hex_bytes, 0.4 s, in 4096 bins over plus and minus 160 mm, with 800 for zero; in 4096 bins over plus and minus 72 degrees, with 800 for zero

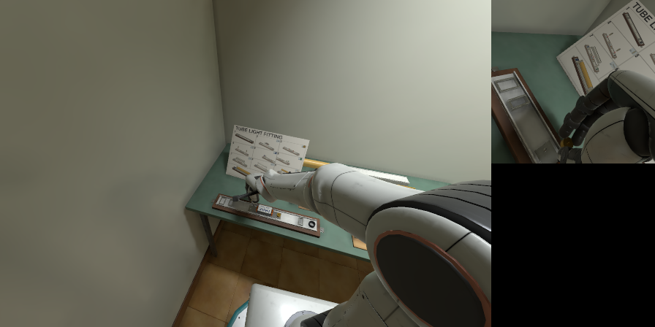R 36 656 484, 1 100 3, -20 -3 98, 10, tips 21 48 176, 34 80 178, 9 80 178, -14 57 90, -30 56 82. Base. Camera 752, 0 67 75, 100 0 0

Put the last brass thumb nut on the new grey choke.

87C7FC9268247FE7F6F1F800800800800800800800800800800800800800800800800800800
